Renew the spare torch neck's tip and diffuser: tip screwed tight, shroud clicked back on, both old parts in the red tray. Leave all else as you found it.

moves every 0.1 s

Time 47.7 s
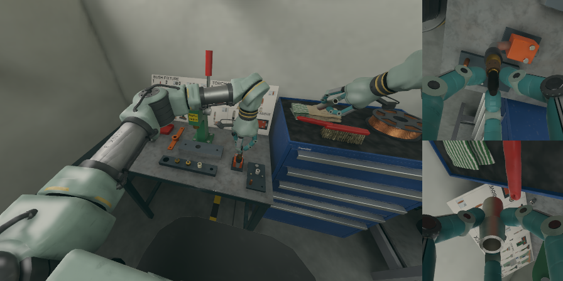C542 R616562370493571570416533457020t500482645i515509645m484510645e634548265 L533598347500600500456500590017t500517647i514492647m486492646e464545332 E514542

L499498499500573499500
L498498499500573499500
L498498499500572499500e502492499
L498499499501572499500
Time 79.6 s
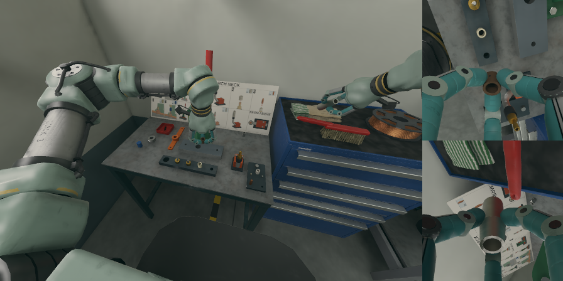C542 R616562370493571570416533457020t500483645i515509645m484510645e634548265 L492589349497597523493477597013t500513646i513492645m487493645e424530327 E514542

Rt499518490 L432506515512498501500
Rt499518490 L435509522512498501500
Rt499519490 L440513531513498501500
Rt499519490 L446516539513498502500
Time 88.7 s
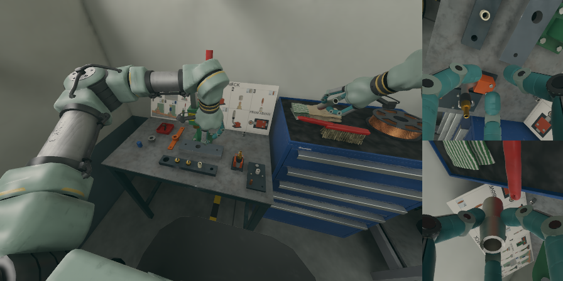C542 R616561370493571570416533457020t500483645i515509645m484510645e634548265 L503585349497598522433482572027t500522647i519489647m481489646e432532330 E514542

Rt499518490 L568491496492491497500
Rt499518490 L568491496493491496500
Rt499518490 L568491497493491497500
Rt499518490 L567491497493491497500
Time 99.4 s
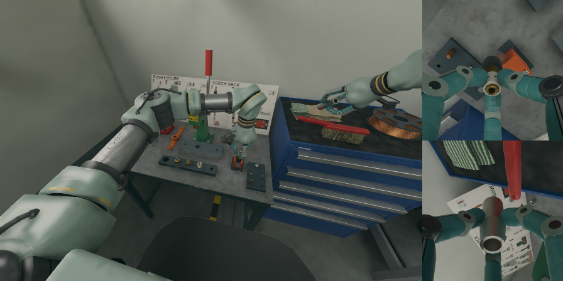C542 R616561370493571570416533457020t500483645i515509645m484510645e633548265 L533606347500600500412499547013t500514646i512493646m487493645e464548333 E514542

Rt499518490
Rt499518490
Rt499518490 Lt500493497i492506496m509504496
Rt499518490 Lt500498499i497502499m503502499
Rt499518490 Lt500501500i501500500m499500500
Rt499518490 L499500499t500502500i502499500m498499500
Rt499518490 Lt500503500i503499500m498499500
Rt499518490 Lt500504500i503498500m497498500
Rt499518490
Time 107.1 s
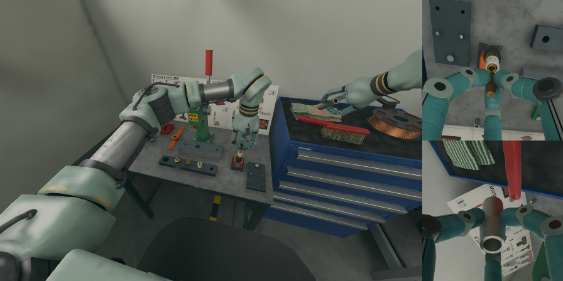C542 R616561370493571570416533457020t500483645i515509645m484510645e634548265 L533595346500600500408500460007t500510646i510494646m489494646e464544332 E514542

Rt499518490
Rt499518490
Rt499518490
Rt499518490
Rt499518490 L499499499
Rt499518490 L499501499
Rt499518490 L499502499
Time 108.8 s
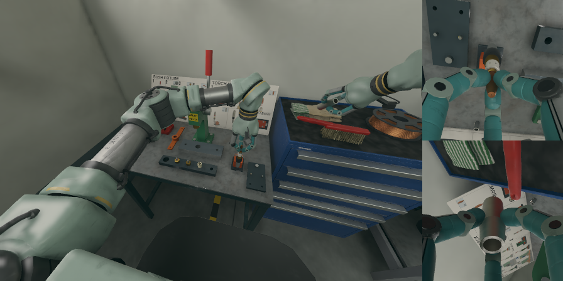C542 R616561370493571570416533457020t500483645i515509645m484510645e634548265 L533598347500600500408500460006t500510646i510495646m489494646e464547333 E514542

Rt499518490 L499500499500504500500
Rt499518490 L499500499500524500500
Rt499518490 L499500499500548500500
Rt499518490 L499500499500566499500
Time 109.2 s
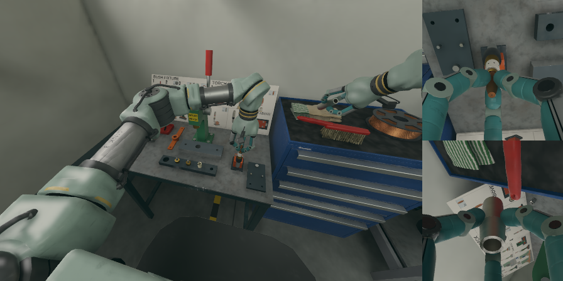C542 R616561370493571570416533457020t500483645i515509645m484510645e634548265 L533598347500600500400500492006t500510646i510495646m489495646e464545333 E514542

Rt499518490 L499500499500573499500
Rt499518490 L499500498500574500500
Rt499518490 L499500498500574500500
Rt499518490 L499500498500575500500
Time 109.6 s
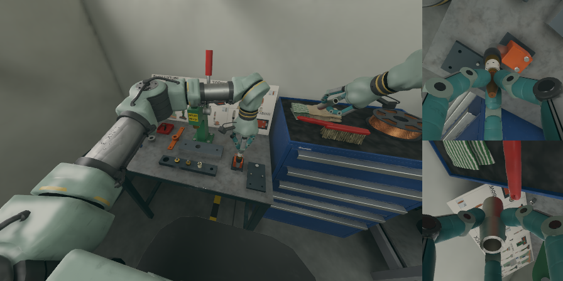C542 R616561370493571570416533457020t500483645i515509645m484510645e634548265 L533598347500600500430500571006t500510646i510495646m489495646e464540332 E514542

Rt499518490 L499500498500575500500
Rt499518490 L499500498500575500500
Rt499518490 L499500498500574500500
Rt499518490 L499500497500574499500
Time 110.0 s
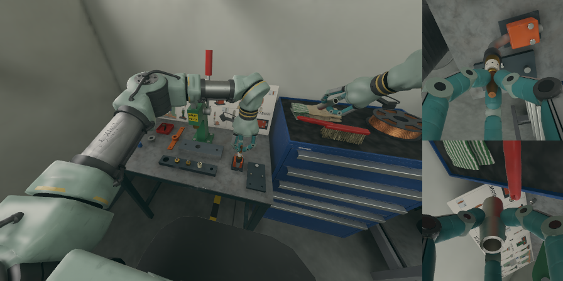C542 R616561370493571570416533457020t500483645i515509645m484510645e634548265 L533598347500600500511500599006t500510646i510495646m489495646e464536331 E514542

Rt499518490 L499500497500575499500
Rt499518490 L498500497500575499500
Rt499518490 L498500498500575500500
Rt499518490 L498500498500574500500
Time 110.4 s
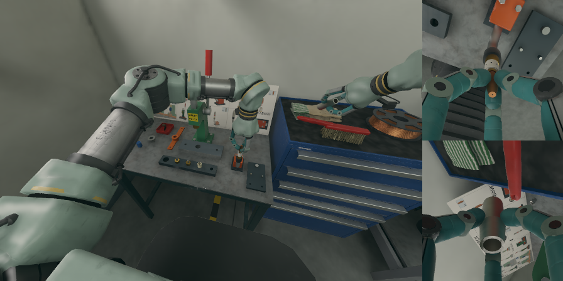C542 R616561370493571570416533457020t500483645i515509645m484510645e633548265 L533598347500600500584500555006t500510646i510495646m489495646e464532331 E514542

Rt499518490 L498500498500574500500
Rt499518490 L498500498500574500500
Rt499518490 L498500498500575499500e502498499
Rt499518490 L498500498500575499500
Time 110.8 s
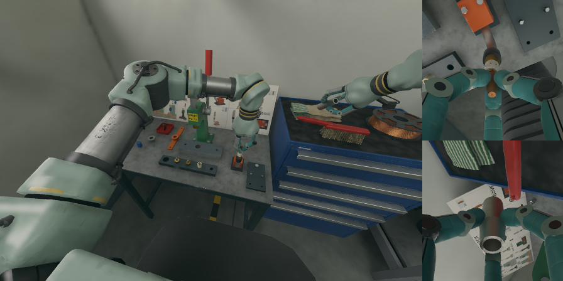C542 R616561370493571570416533457020t500483645i515509645m484510645e633548265 L533598347500600500595500470006t500510646i510495646m489495646e465530330 E514542

Rt499518490 L498500498500575499500
Rt499518490 L498500499501574500500
Rt499518490 L498500499501574500500
Rt499518490 L498500499500574500500
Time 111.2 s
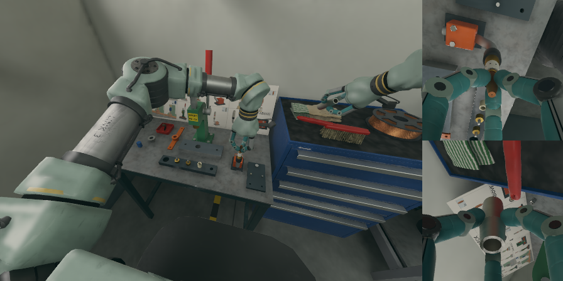C542 R616561370493571570416533457020t500483645i515509645m484510645e633548265 L533598347500600500538500407006t500510646i510495646m489495646e465528330 E514542

Rt499518490 L498500499500574500500
Rt499518490 L498500500500574500500
Rt499518490 L498500500500571500500
Rt499518490 L499499500500550500500
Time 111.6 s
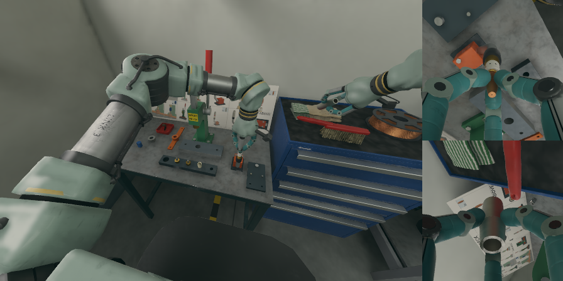C542 R616561370493571570416533457020t500483645i515509645m484510645e633548265 L533598347500600500455500411006t500510646i510495646m489495646e466526329 E514542

Rt499518490 L499497500500527500500
Rt499518490 L499495500
Rt499518490 L499494499
Rt499518490
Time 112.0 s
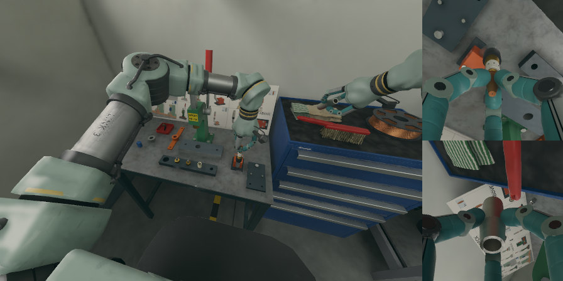C542 R616561370493571570416533457020t500483645i515509645m484510645e633548265 L533598347499600499443499418007t500511646i510495646m489495646e466525329 E514542

Rt499518490
Rt499518490
Rt499518490
Rt499518490
Rt499518490 Lt499492496i490504494m510505494
Rt499518490 Lt500497499i497501498m504502498
Rt499518490 Lt500501500i501500500m499500500
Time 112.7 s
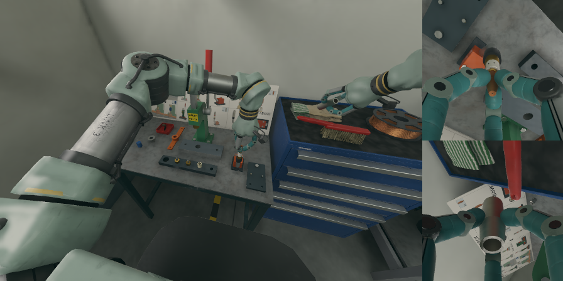C542 R616561370493571570416533457020t500483645i515509645m484510645e633548265 L533598346500600500443499418008t500511647i510495646m489495646e466525328 E514542

Rt499518490 Lt500502500i502499500m498499500
Rt499518490 Lt500503499i503498500m497498500
Rt499518490 Lt500503499i503498500
Rt499518490 L498500499
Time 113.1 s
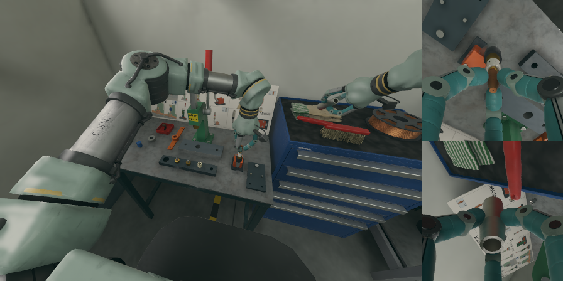C542 R616561370493571570416533458020t500483645i515509645m484510645e633548265 L533597347500600500443500418014t500515646i513493646m486493646e466525328 E514542

Rt499518490 Lt500502500
Rt499518490 L498500499500496500500m500499500
Rt499518490 L498499499500475500500i500499500
Rt499518490 L498499499500452500500m500499500
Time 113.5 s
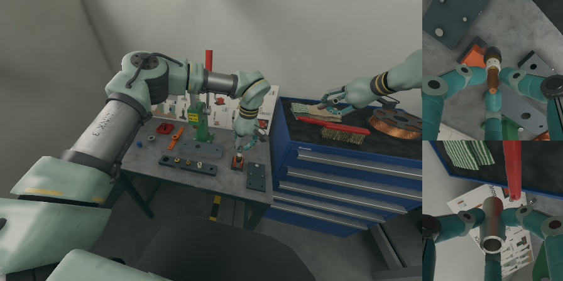C542 R616561370493571570416533457020t500483645i515509645m484510645e633548265 L533597347500600500449500414017t500517646i514492647m486492646e466525328 E514542

Rt499518490 L498499499500434500500
Rt499518490 L499500499500428500500e500511503
Rt499518490 L499500499500426500500
Rt499518490 L499499499500426500500
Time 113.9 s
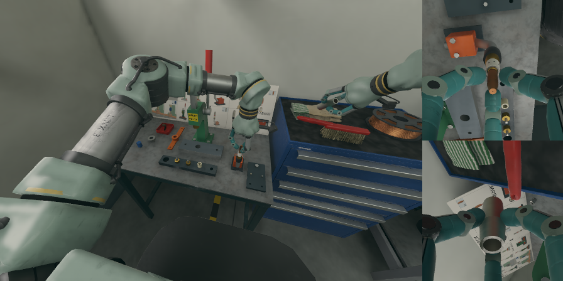C542 R616561370493571570416533457020t500483645i515509645m484510645e633548265 L533597347500600500516500401017t500517646i514492647m485492647e465527329 E514542

Rt499518490 L498499499500426500500
Rt499518490 L498499498500426500500
Rt499518490 L498499498500425501500
Rt499518490 L499499499500425501500
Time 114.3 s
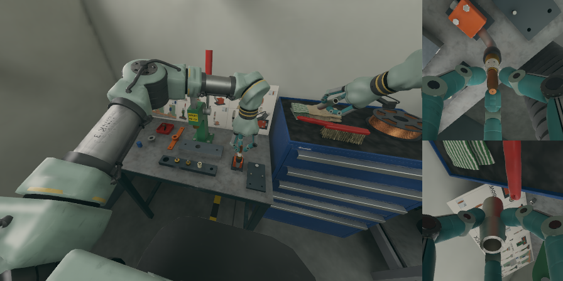C542 R616561370493571570416533457020t500483645i515509645m484510645e633548265 L533597347500600500591500460017t500517646i514492647m485492647e465529330 E514542

Rt499518490 L499499499500425500500
Rt499518490 L499499499500426500500
Rt499518490 L498499499500426500500
Rt499518490 L498499499500426500500
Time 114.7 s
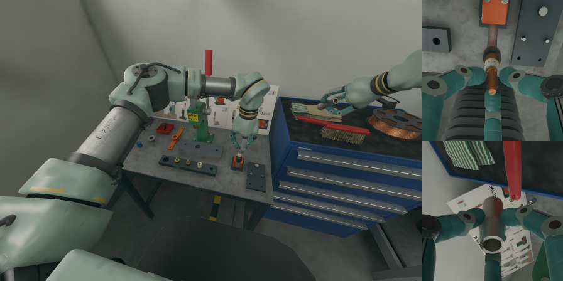C542 R616561370493571570416533457020t500483645i515509645m484510645e633548265 L533597347500600500589500545017t500517646i514492647m485492647e464531330 E514542

Rt499518490 L498499499500425500500
Rt499518490 L499500499500425500500e503515503
Rt499518490 L499500499499425500500
Rt499518490 L499499499500426500500
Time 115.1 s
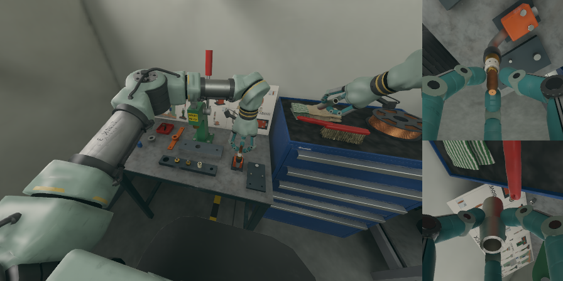C542 R616561370493571570416533457020t500483645i515509645m484510645e633548265 L533598347500600500521500598017t500517646i514492647m485492647e464535331 E514542

Rt499518490 L498499499500426501500
Rt499518490 L498499498500426501500
Rt499518490 L498500498499426500500
Rt499518490i477486484 L499499499500426500500
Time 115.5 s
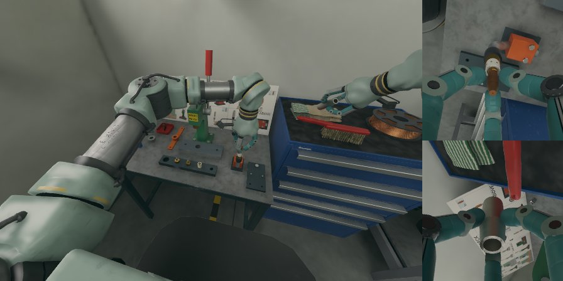C542 R616561370493571570416533457020t500483645i515509645m484510645e633548265 L533598347500600500438500579017t500517646i514492647m485492647e464538332 E514542

Rt499518490 L499499499500426500500
Rt499518490 L499499499500425500500
Rt499518490 L499499499500425500500
Rt499518490 L498499499500429500500t500496500i497502500m504502500
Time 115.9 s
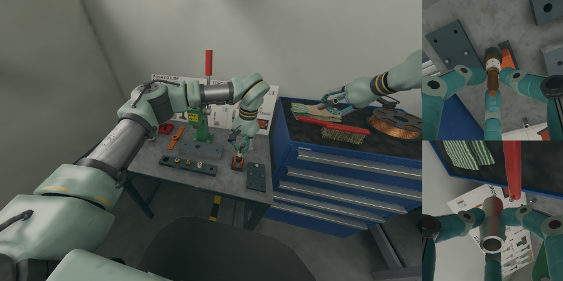C542 R616562370493571570416533457020t500483645i515509645m484510645e633548265 L533598347500600500400500502017t500517646i514492647m485492647e464543332 E514542

Rt499518490 L498499499500450500500i496503500
Rt499518490i476487484 L499499499500474500500t500495500i496503500m504502500
Rt499518490 Lt500495500i496503500m505502500
Rt499518490 L499499499500503500500t500499500i499501500m501501500
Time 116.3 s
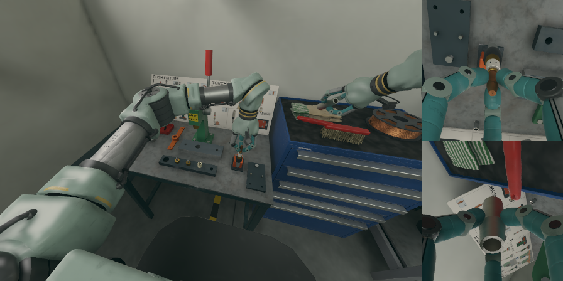C542 R616561370493571570416533457020t500483645i515509645m484510645e633548265 L533598347500600500409500459010t500512647i511494647m489494647e464545332 E514542

Rt499518490 L498499499500525500500t500496497i493503496m506503496
Rt499518490 L499500499500548500500t500492495i488506493m511506493
Rt499518490 L499499499500566500500t500493496i490506494m510505494
Rt499518490 L499498499500572499500e502491499
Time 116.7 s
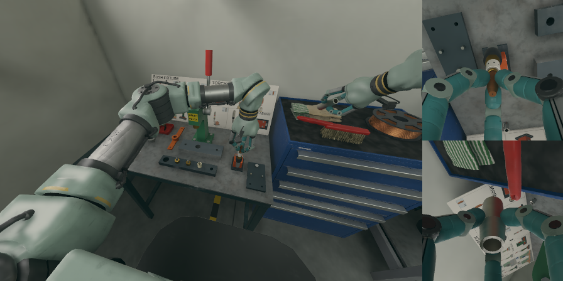C542 R616562370493571570416533457020t500483645i515509645m484510645e633548265 L533598347500600500400500502007t500512646i510494646m490495646e464542332 E514542

Rt499518490 L498498499500574499500t500492496i490507494m511505494
Rt499518490 L498499499500574499500t500491496i488508493m513506493
Rt499518490 L499498499501575500500t500490495i487508492m513506492
Rt499518490 L499498499501575500500t500491495
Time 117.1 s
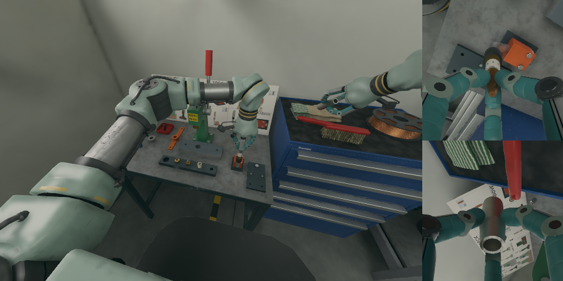C542 R616562370493571570416533457020t500483645i515509645m484510645e633548265 L533598347500600500430500571007t500511646i510494646m490495646e464539332 E514542

Rt499518490 L499498499500575500500
Rt499518490 L499498499500575499500
Rt499518490 L499498499500574499500
Rt499518490 L498498499500574499500
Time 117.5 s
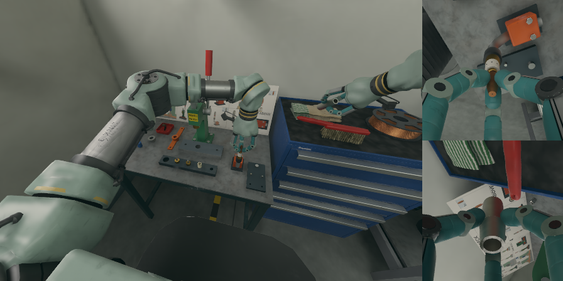C542 R616562370493571570416533457020t500483645i515509645m484510645e633548265 L533598347500600500522500598007t500511646i510494646m490495646e464535331 E514542

Rt499518490 L499498499500574499500
Rt499518490 L499498499501575499500
Rt499518490 L499498498501575499500
Rt499518490 L498498498501575499500
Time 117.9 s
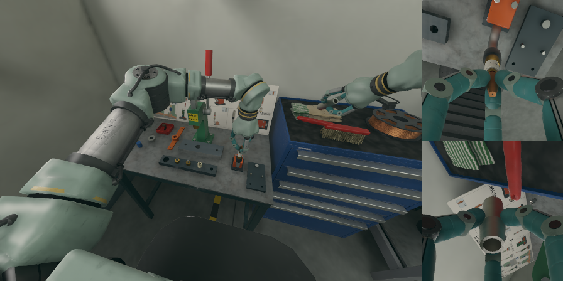C542 R616562370493571570416533457020t500483645i515509645m484510645e634548265 L533598347500600500589500545007t500511646i510494646m490495646e464531330 E514542

Rt499518490 L498498499500574500500
Rt499518490 L499498499500574500500
Rt499518490 L499498499500574500500
Rt499518490 L499498499500575499500i488509492m514505493
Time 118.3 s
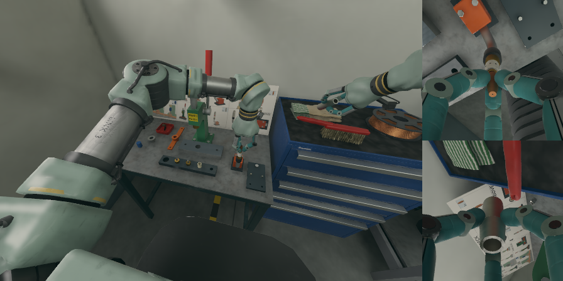C542 R616562370493571570416533457020t500483645i515509645m484510645e633548265 L533598347500600500592500460007t500511646i510494646m490495646e465529330 E514542

Rt499518490 L498498499500575499500
Rt499518490 L498498499500575499500
Rt499518490 L499498499501575499500
Rt499518490 L499498499501575499500
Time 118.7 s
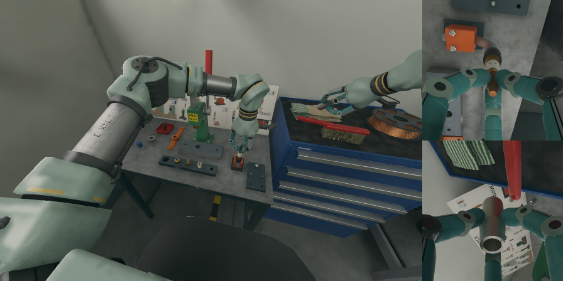C542 R616562370493571570416533457020t500483645i515509645m484510645e633548265 L533598347500600500526500404007t500511646i510495646m490495646e465527329 E514542

Rt499518490 L499498499501575500500
Rt499518490 L499499499500570500500
Rt499518490 L499498499500550500500
Rt499518490
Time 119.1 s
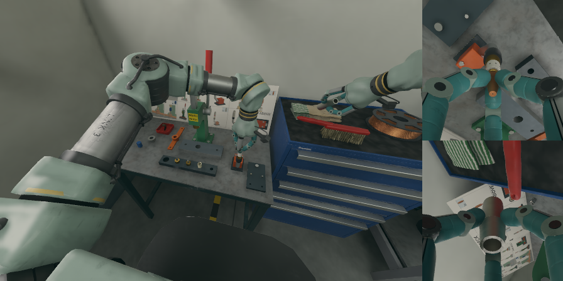C542 R616562370493571570416533457020t500483645i515509645m484510645e634548265 L533598347500600500448500414007t500512646i510495646m490495646e466526329 E514542

Rt499518490
Rt499518490 L498498499500502500500t500494498i492506495m509502496
Rt499518490
Rt499518490 Lt500494497
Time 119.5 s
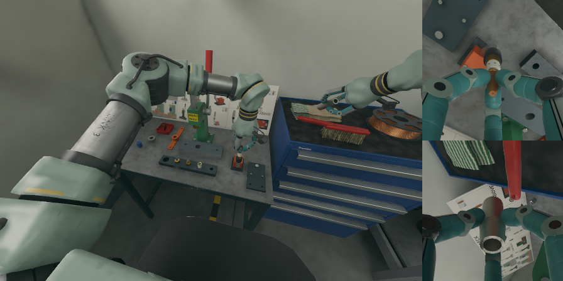C542 R616562370493571570416533457020t500483645i515509645m484510645e634548265 L533598347500600500442500419007t500512646i510495646m490495646e466525329 E514542

Rt499518490 Lt500495497i494505496m507502496
Rt499518490 Lt500498499i498502499m502501499
Rt499518490 Lt500501500i501500500m499500500
Rt499518490 Lt500502500i502499500m498499500
Rt499518490 Lt500503500i503498500m497498500
Rt499518490 Lt500503500
Rt499518490 Lt500502500
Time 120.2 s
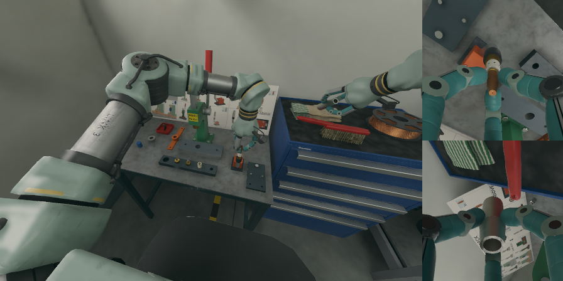C542 R616562370493571570416533457020t500483645i515509645m484510645e633548265 L533598347500600500442500419016t500516646i514492647m486493646e466525329 E514542

Rt499518490 L499499498m499499500
Rt499518490 L499499498500496500500t500501500m499499500
Rt499518490 L499499498500476500500
Rt499518490 L499499499500452500500e501508502
Rt499518490 L499499499500434500500
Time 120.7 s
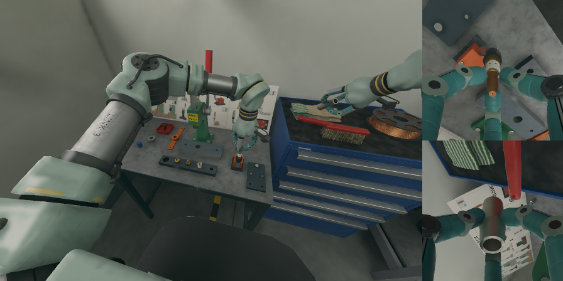C542 R616562370493571570416533457020t500483645i515509645m484510645e633548265 L533598347500600500462500407017t500517646i514492647m486492646e466526329 E514542

Rt499518490 L498499499500427500500
Rt499518490 L498499499500426500500
Rt499518490 L498499499500426500500
Rt499518490 L499499499500426500500
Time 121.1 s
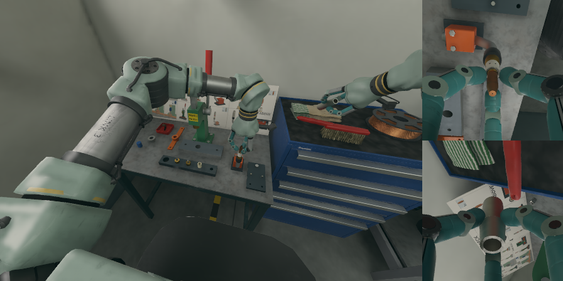C542 R616562370493571570416533457020t500483645i515509645m484510645e633548265 L533598347500600500546500411017t500517646i514492647m485492646e465528329 E514542

Rt499518490 L499499499500426500500
Rt499518490 L499498499500426500500
Rt499518490 L498498499500425500500
Rt499518490 L498498499500425500500
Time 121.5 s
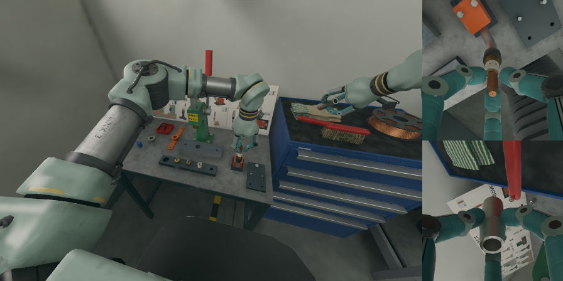C542 R616562370493571570416533457020t500483645i515509645m484510645e633548265 L533598347500600500598500479017t500517646i514492647m485492646e465529330 E514542

Rt499518490 L498499498500425500500e501513503
Rt499518490 L499499499500426500500
Rt499518490 L499499499499426500500
Rt499518490 L499499499499426500500
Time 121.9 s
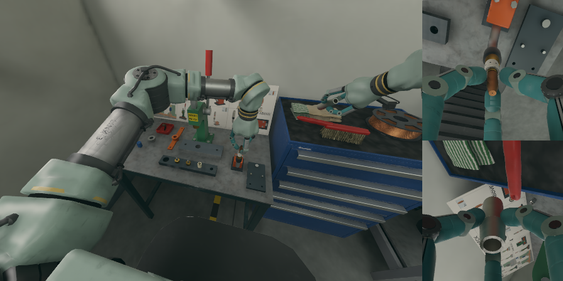C542 R616562370493571570416533457020t500483645i515509645m484510645e633548265 L533598347500600500584500554017t500517646i514492647m485492646e464533331 E514542

Rt499518490 L498499499500426500500
Rt499518490 L498499499500426501500
Rt499518490 L498499499500425501500
Rt499518490 L499499499500425500500
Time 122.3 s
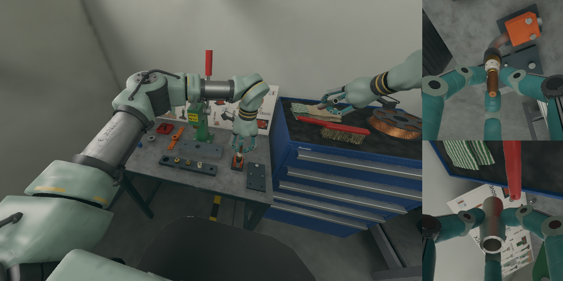C542 R616561370493571570416533457020t500483645i515509645m484510645e633548265 L533598347500600500513500599017t500517646i514492647m485492646e464536331 E514542

Rt499518490 L499499498500425500500
Rt499518490 L499499498500426500500
Rt499518490 L498499499499426500500
Rt499518490 L499498499500426500500
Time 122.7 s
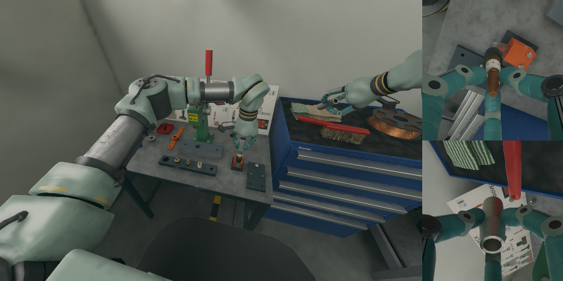C542 R616561370493571570416533457020t500483645i515509645m484510645e633548265 L533598347500600500424500565017t500517646i514492647m485492646e464539332 E514542

Rt499518490 L498498499500426500500
Rt499518490 L499499499500426500500
Rt499518490 L499499499500430500500t500496500i496502500m503502500e504518501
Rt499518490 L499499499499450500500i495502500m504502500
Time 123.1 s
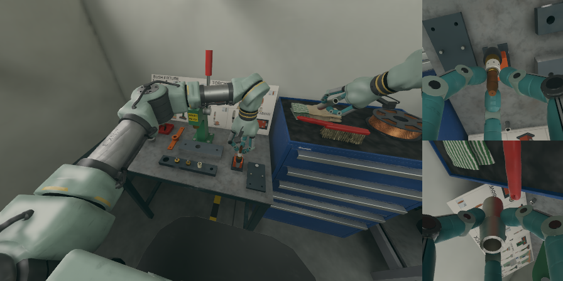C542 R616561370493571570416533457020t500483645i515509645m484510645e633548265 L533598347500600500401500483016t500516646i514492647m486492646e464544332 E514542

Rt499518490 L498499499500473500500t500496500i495502500m504502500
Rt499518490 L498499499500491500500t500496500i495503500m504502500
Rt499518490 L498499499500502500500t500499500i499500499m504502500
Rt499518490 L499499499500525500500t500498499i495503497m504502498
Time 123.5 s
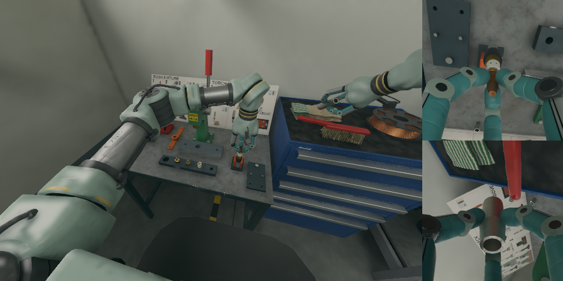C542 R616561370493571570416533457020t500483645i515509645m484510645e633548265 L533598347500600500408500461009t500513647i511494648m489493647e464545333 E514542

Rt499518490 L499499499500549500500t500494497i490506494m508505495
Rt499518490 L499499499500566500500t500493496i489507493m509506493
Rt499518490 L498499499500572499500t500493496i489507493m510505494
Rt499518490 L498498499500574499500t500492496i488508493m511505494
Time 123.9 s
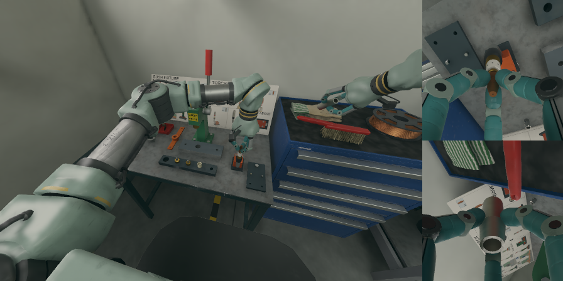C542 R616561370493571570416533457020t500483645i515509645m484510645e633548265 L533598347500600500403500525007t500512646i509494646m489495646e464541332 E514542

Rt499518490 L498498499501574499500t500491495i488508492m513505493
Rt499518490 L499498499501575499500i487509492
Rt499518490 L499498499501575499500t500491495
Rt499519490 L499498499500575500500
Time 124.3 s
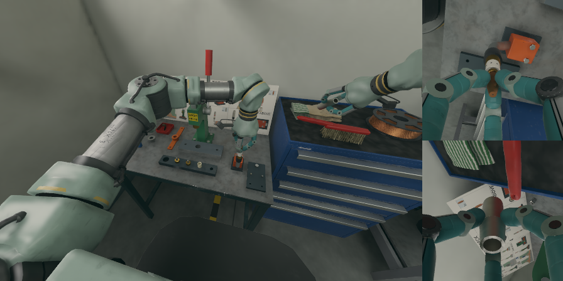C542 R616561370493571570416533457020t500483645i515509645m484510645e633548265 L533598347500600500459500591007t500512646i509494646m490495646e464537332 E514542

Rt499519490 L499498499500574500500
Rt499518490 L499498499500574500500
Rt499518490 L499498499500574499500
Rt499518490 L499498499500575499500
